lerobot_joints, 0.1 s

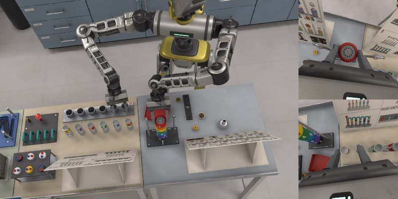R joints 77 73 -93 118 -117 46 29, 472 -263 169, 52 24 -82, 42 -91 0, 52. L joints 101 -1 -107 87 68 -83 -72, 501 -40 228, 54 17 -82, 29 -96 0, 57. Torso joints 454. Base. Camera 1116 150 1625, -45 -17 -88, -21 97 -8
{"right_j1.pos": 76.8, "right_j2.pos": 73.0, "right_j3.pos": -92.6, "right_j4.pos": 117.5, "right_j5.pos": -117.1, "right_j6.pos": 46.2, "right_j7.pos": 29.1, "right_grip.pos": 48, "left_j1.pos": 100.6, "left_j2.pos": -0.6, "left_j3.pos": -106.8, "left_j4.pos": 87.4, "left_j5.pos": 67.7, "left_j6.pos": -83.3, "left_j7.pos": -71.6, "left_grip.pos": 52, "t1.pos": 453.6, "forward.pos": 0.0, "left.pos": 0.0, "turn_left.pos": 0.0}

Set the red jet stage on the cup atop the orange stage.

{"right_j1.pos": 76.8, "right_j2.pos": 73.0, "right_j3.pos": -92.6, "right_j4.pos": 117.5, "right_j5.pos": -117.1, "right_j6.pos": 46.2, "right_j7.pos": 29.1, "right_grip.pos": 48, "left_j1.pos": 100.1, "left_j2.pos": -0.6, "left_j3.pos": -107.2, "left_j4.pos": 87.5, "left_j5.pos": 67.1, "left_j6.pos": -82.9, "left_j7.pos": -71.4, "left_grip.pos": 43, "t1.pos": 453.6, "forward.pos": 0.0, "left.pos": 0.0, "turn_left.pos": 0.0}
